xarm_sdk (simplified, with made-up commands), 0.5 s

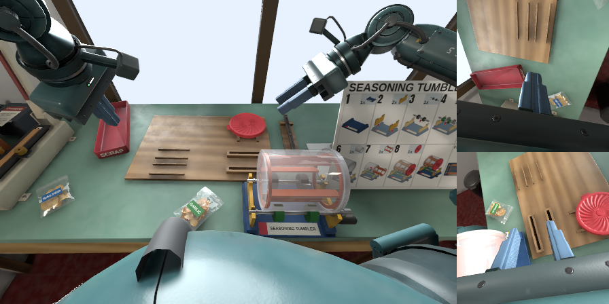R 433 -242 236, 19 68 -71, 93 -36 -11, 40. L 444 129 256, 34 1 -94, -85 43 -30, 0. Base. Head -15 48. Camera 105 -20 479, 65 -17 -74, -26 -97 0
right.set_servo_cartesian([432.5, -241.8, 236.0, -171.4, -44.4, 62.7])
right.set_gripper_position(311)
left.set_servo_cartesian([443.8, 128.7, 256.0, -162.1, 8.7, -114.0])
left.set_gripper_position(0)
base.move(0.0, 0.0, 0.0)
head.move(-14.9, 48.1)

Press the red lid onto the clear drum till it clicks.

right.set_servo_cartesian([520.5, -189.5, 172.6, -179.2, -24.8, 73.2])
left.set_servo_cartesian([443.9, 128.8, 255.9, -162.1, 8.6, -114.0])
